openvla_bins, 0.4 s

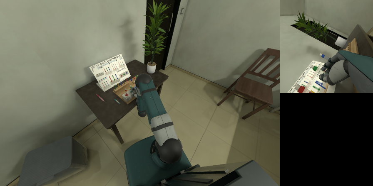R -75 -32 874, -79 -60 10, 55 -63 54, 9, tips 16 33 124, 22 57 126, 4 58 125. Base. Camera 728, 0 -66 -75

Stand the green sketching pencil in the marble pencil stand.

128 128 128 128 128 128 23 127 117 131 129 136 131 128 132 129 128 128 128
